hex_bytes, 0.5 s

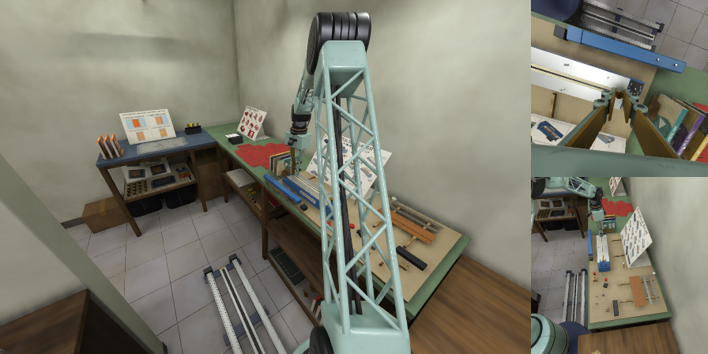R 177 537 930, 0 100 0, -67 0 74, 18. Base. Camera 648, 0 53 85, 100 0 0

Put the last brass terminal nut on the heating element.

80180180D800800800D06800800800
